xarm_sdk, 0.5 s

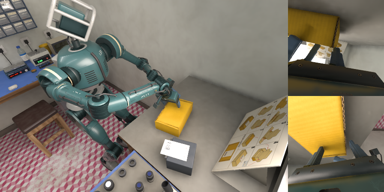R 530 92 75, 9 37 -92, -100 3 -8, 82. L 545 169 78, 90 -19 -39, 21 98 0, 0. Base. Camera 784 -533 729, -44 62 -65, 87 48 -12
right.set_servo_cartesian([529.6, 92.4, 74.9, -174.9, 21.9, -89.6])
right.set_gripper_position(633)
left.set_servo_cartesian([544.5, 169.3, 78.2, -179.6, 67.1, 168.3])
left.set_gripper_position(0)
base.move(0.0, 0.0, 0.0)

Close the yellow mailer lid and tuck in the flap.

right.set_servo_cartesian([522.0, 70.9, 113.1, -175.0, 21.6, -89.6])
right.set_gripper_position(629)
left.set_servo_cartesian([545.0, 167.4, 87.5, -181.2, 65.7, 166.3])
left.set_gripper_position(2)
